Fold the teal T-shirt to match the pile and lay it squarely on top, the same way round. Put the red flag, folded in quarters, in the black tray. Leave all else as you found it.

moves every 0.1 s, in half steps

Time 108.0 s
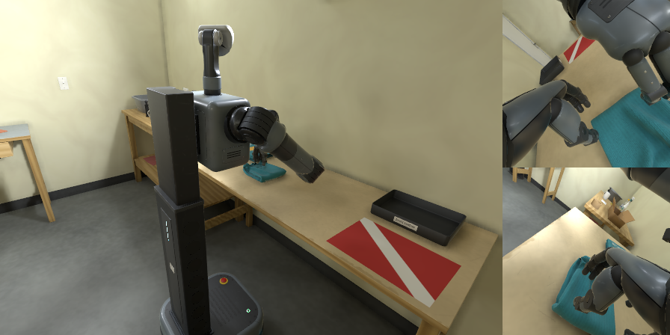C523 R517637581500600500445500583045t517516623i526577624m506577624r485577621e557600478 L545637600500600499445500583045t517484624i526423625m506423625r485423621e447581610

R515536479500504500500t501515498i499492499m500496499 L526534473t501486498i499508499m500504499r500502500
R513538484500504500500t500501500i500499500m500499500 L522538479502504499500t500499500i500501500m500501500
R509536490t500510499i499493500m500495500 L513538489t501489498i500506499m500504499
R502534495t499493501i500503501m500500501 L506534493t500505501i500497501m500499501
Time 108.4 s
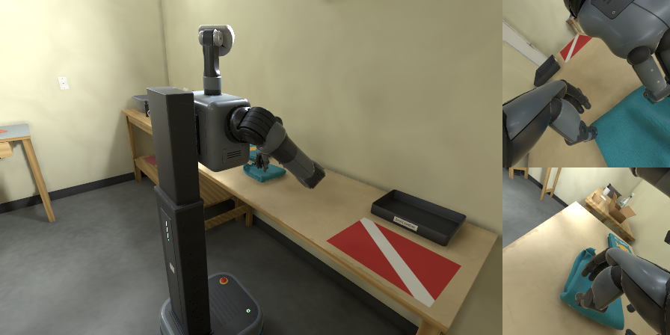C523 R519645578500600500447500585032t517525623i526572624m506574624r485576621e557603473 L549645596500600500447500585033t517476623i526428624m506426624r485424621e452585607

R499528498 L503526497m500499500
R500518500 L500518500
R500510500m500501500
Rt500499500 L499502498
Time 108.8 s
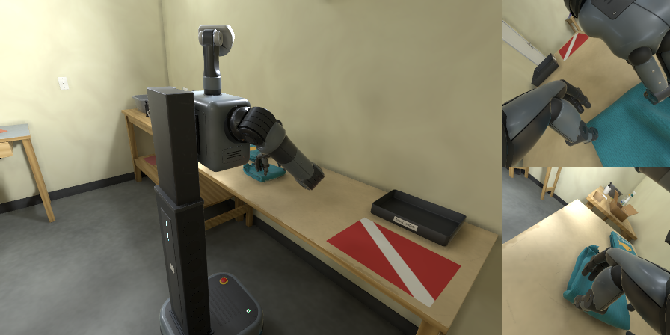C523 R519648578500600500447500585041t517518623i526575625m506575625r485576621e556604472 L549649596500600500447500585041t517482624i526425625m506424624r485424621e453587606

hold
hold
L500500500
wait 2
R502504499503500501500 L500504500
R502510499503498503500 L498510501501498502500
R503514501503498503500 L498516501503498503500
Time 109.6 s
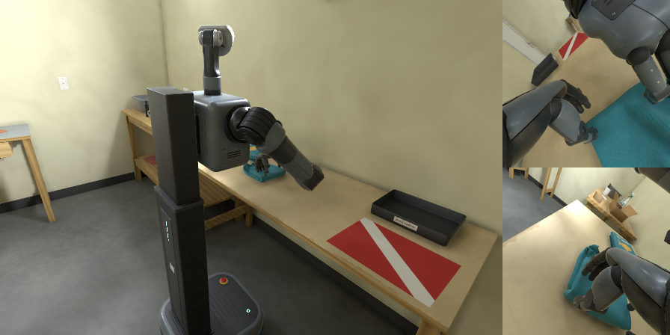C523 R520649578499600501446498584042t517518623i526575625m506576625r485576621e556605471 L549650596499600500446499584041t517482624i526425625m506424624r485424621e453587606

R503518501505498502500 L498518501506498504500
R503520501506498504500 L496520501506498504500
R503520501506498504500 L496520501505498502500
R503518501505498502500 L496518501505498502500
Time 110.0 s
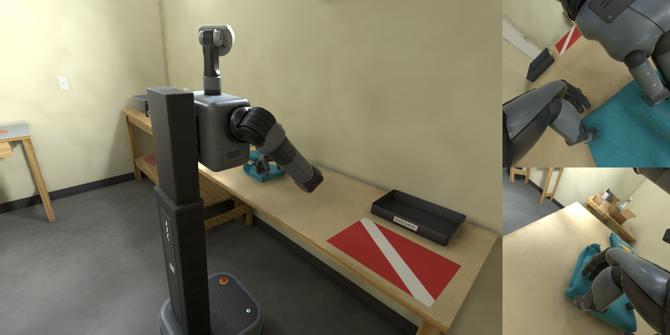C523 R520654578496600505445493583042t517518623i526576625m506576625r485576621e555606470 L548654596497600504445495584041t517482624i526425625m506424624r485424621e453588606

R502514499503498503500 L496514501505498502500
R500510500 L499510503503498503500
R500506500503498501500 L499506503
R500504500 L500502500
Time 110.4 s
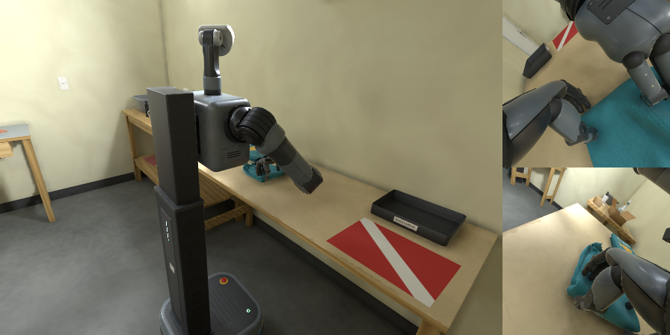C523 R520656578495600507444491582042t517518623i526576625m506576625r485576621e554607469 L548657597495600507444492583041t517482624i526425625m506424624r485424621e454589605

hold
hold
hold
R500504500 L500506500
R500510500 L500510500
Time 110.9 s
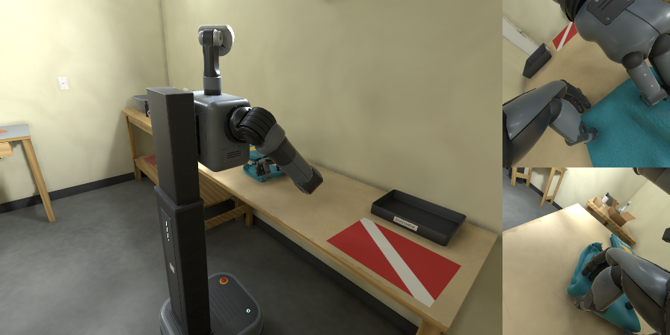C523 R520657578495600508444491582042t517518623i526576625m506576625r485576621e554607469 L547657597495600507444492583041t517482624i526425625m506424624r485424621e454589605

R500514500 L500512500
R500512500 L500512500
hold
R500502500 Lt500501499
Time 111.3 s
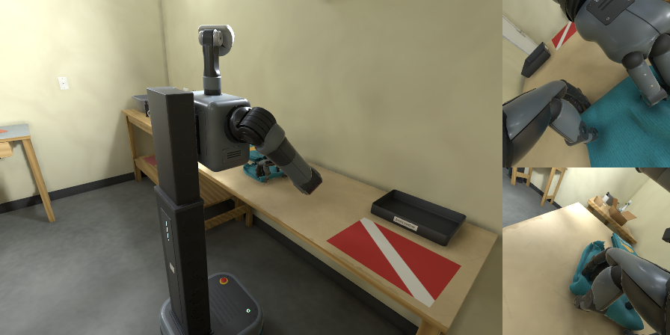C523 R520659578495600508444491582042t517518623i526576625m506575625r485576621e554607469 L548659597495600507444492583041t517482624i526425625m506424624r485424621e454590605

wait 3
Rm500501500
L500502500
L500506500
Lt500499501
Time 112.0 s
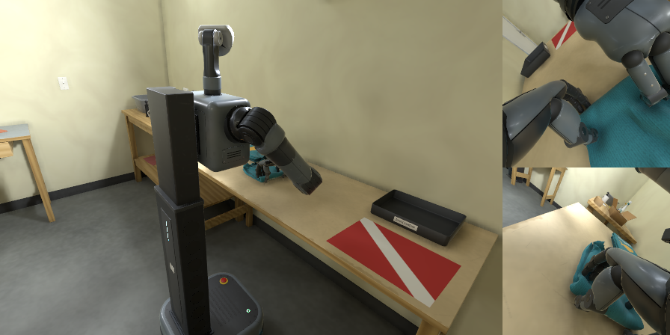C523 R520659578495600508444491582042t517518623i526576625m506576624r485576621e554607469 L548660597495600507444491583042t517483623i526425625m506424624r485424621e454590604

hold
L498504501
hold
hold
L500506500
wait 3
R499502503t500505500i500495500m500496500r500495500 L498508501t500494500i499507500m500505501r500505500
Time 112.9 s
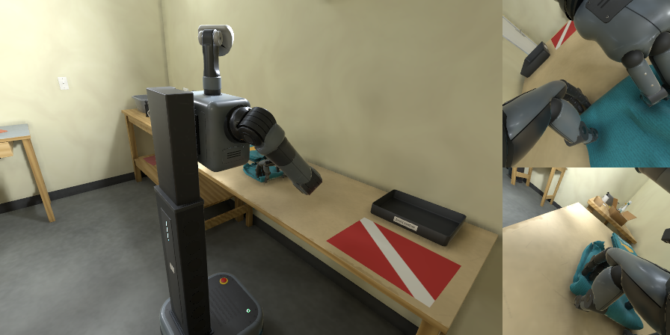C523 R520659578495600508444491582042t517518623i526576625m506576624r485576621e554607469 L548660597495600507444491583042t516483624i526425625m506424624r485424621e454590604

hold
R499502503i499495500m500495500r500495500 L499506503i499507500m500505500r500505500
R499502503t500504500i499494500m500496500r500495500 L499506503t501494499i499507499m500506499r500505500
R499502503t500504500i499494500m500496500r500495500 Lt501499499i499507499m500506499r500505500
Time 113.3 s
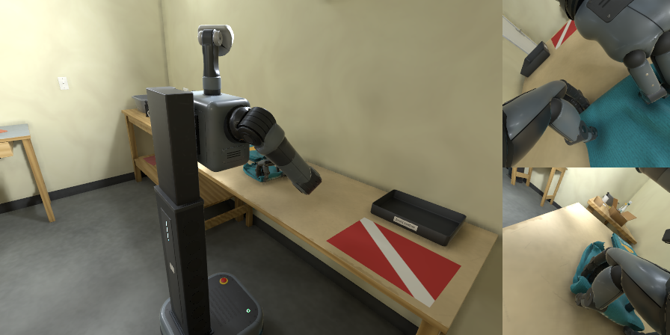C523 R520659579495600508444490582031t517523624i526570625m506570624r485569621e553608469 L547660597495600507444491583030t516479624i525434625m506432625r485431621e454590604

Ri499494500m500496500r500495500 L498508501i499507500m500505500r500505500
R499502503t500504500i499493499m500496500r500495500 Lm500505500r500505500
Rt500504500i499493499m500496500r500495500 L498506501i500505500m500505500r500505500
R499502503t500505500i499493499m500496500r500495500 Li499507499m500505500r500505500
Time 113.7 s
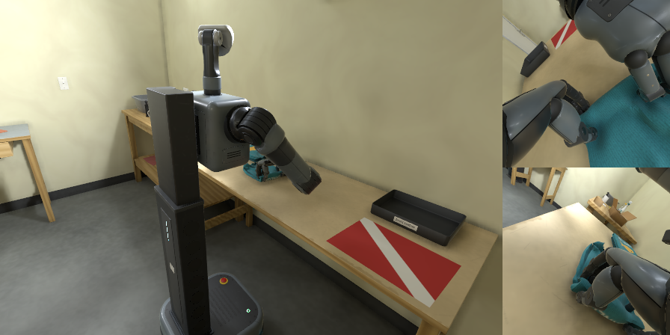C523 R519659579495600508444490582022t516526624i525563625m506566624r486564621e553608470 L547660597495600507444491583025t516481623i525440625m506438624r486437621e454590604

R499502503t500505500m500496500r500495500 L499506503i499507499m500505500r500505500
R499502503t501505500i500495500m500496500r500495500 L497506503t500500501i499506500m500505500r500505500
Rt501505500i500495500m500496500r500495500 Li499506500m500505500r500505500
R501502502t501505500i500495500m500496500r500495500 Li499506500m500505500r500505500
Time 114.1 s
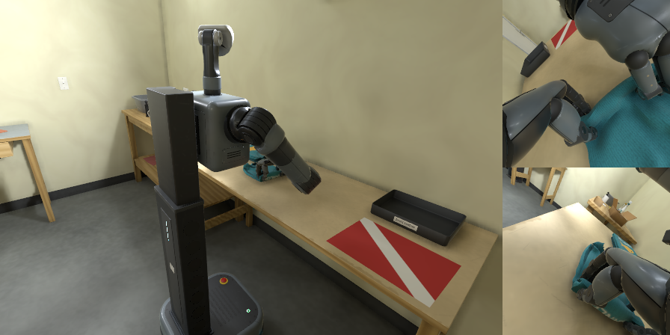C523 R519659580495600508444491582013t516531624i525559625m506562624r486558621e553608470 L547660597495600507444491583020t516481624i524446626m506443625r487443621e454590605

Rt500506499i499494499m500495500r501494500 Li499508498m500505500r500505500
Rt500507499i499493499m500495500r501494500 Lm500506500r500506500
Rt500507499i499493499m500495500r501494499 Lm500506500r501506500
Rt501502499i500498499m500495500r501493499 Lm500506499r500506500
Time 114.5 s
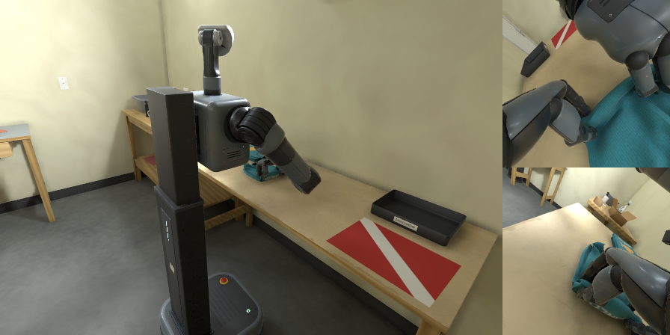C523 R519659580495600508444490582009t516532624i524556626m506558625r487553622e553608470 L547660597495600507444491583015t516481624i524450625m506449625r487449621e454590605

Rt501502499m500494500 Lt502480496i499508497m500504497
Rm500494499 Lt503466490i499516493m500507495
Rm500493499 Lt505458485i498521490m500509495
Rt501506499i500497499m500498499r500499499 Lm500508496
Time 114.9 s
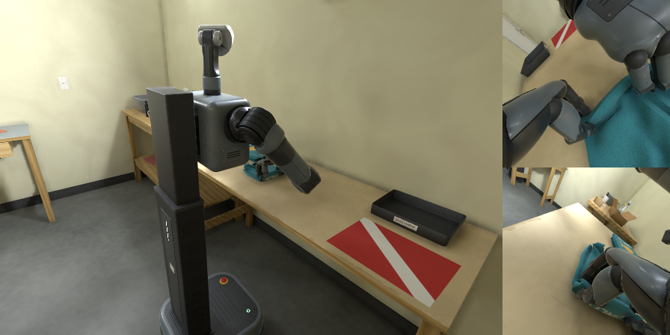C523 R519659580495600508443490582009t516530624i524556625m506553626r487549621e553608470 L547660598495600507444491583004t516473623i523453624m506452623r487453621e454590605

Rt503520494i499490496m500495497 Lt505463485i498520489m500509495
Rt504533487i499483493m500491495 Lt505462485m500511495
Rt506538482i498480491m500488494 Lt505462484
Rt506536483
Rr500498500
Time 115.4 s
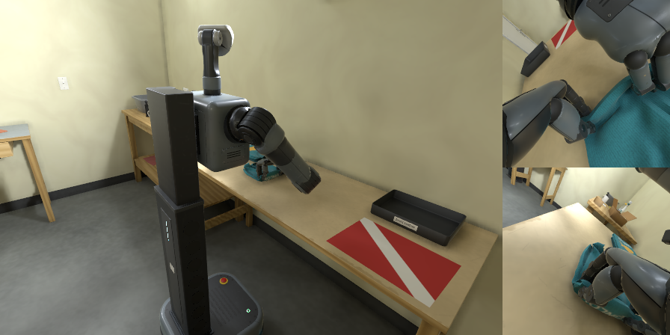C523 R519659580495600508444490582003t515534623i524553624m506554625r487550621e553608470 L547660598495600507444491583003t516472623i524452624m506453624r487453621e454590605

Rt506536483i498481491
Rm500487494 Lt505462484
hold
Rt506537483i498480491
hold
Rt506537482m500486493
Ri498479490
R500500500m500485493 L500504500
R500494500 L500498500
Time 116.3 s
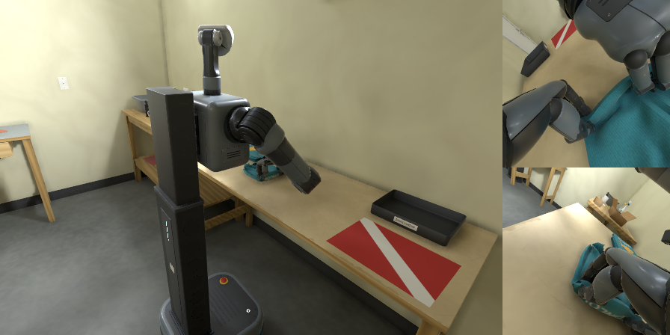C523 R519658580495600508444490582003t515534624i524553625m506554625r487550622e553607470 L547660598495600507444491583003t516472623i524452624m506453624r487453621e453590605

R500488500497500499500t507538482 L500490500
R500480500 L501480502497500499500
R497472503 L499470503e493484509
R495466504497500499500 L497464503499500498500e492480512
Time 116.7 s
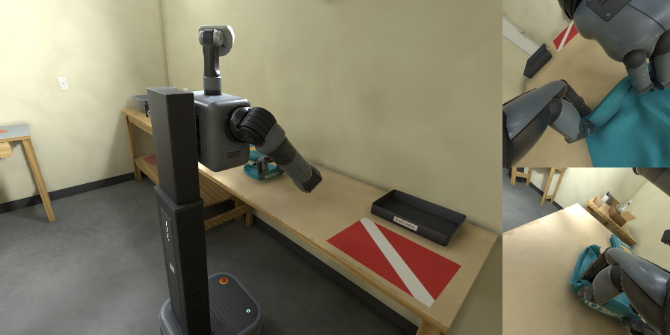C523 R519654580495600507444492582003t515534624i524553625m506554626r487550622e554606471 L547656598495600506444492583003t516472623i524452624m506452625r487453621e452588606

R495460504 L496460506499500498500
R494454507497500499500 L495454509497500497500
R492448507497500499500 L493448509
R491444510497500497500 L492442512497498499500
